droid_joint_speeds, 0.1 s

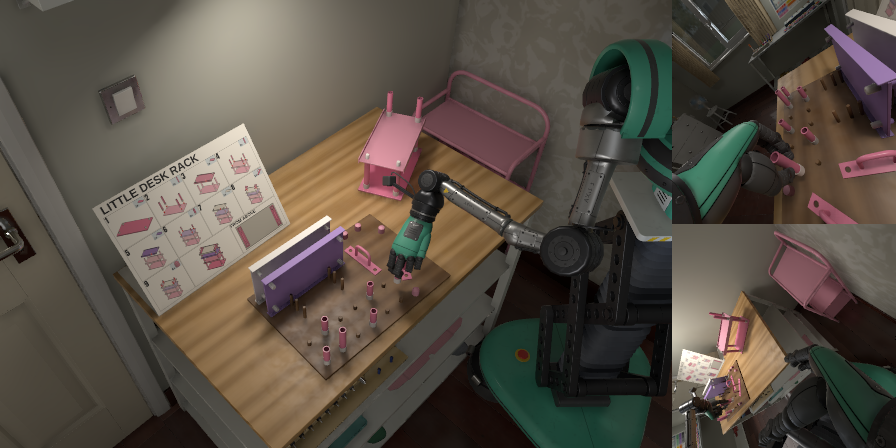R joints 8 55 -32 118 -81 56 -119, 306 -51 255, -49 86 -13, 64 26 -72, 96, tips 15 -12 123, 21 106 124, 4 106 125, -13 107 122, -28 104 102. L joints -41 9 50 111 -3 -100 109, -18 586 90, -5 5 -100, 88 -48 -6, 7, tips 15 -35 124, 24 -58 125, 6 -57 125, -10 -40 61, -21 -40 55. Torso joints 381. Base. Camera -848 728 1152, 68 0 -74, 0 -100 -1

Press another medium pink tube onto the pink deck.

[0.00, 0.00, 0.00, 0.00, 0.00, 0.00, 0.00, 0.00, 0.000, 0.000, 0.000, 0.000, 0.000, 0.000, 0.000, 0.000, 0.000, 0.000, 0.000, 0.000, 0.000, 0.000, 0.000, 0.16, 0.36, -0.23, 0.08, -0.02, -0.03, -0.21, 1.00, 0.000, 0.000, 0.000, 0.000, 0.000, 0.000, 0.000, 0.000, 0.000, 0.001, -0.005, -0.015, -0.002, -0.006, -0.012, 0.000, 0.000, 0.000, 0.00]
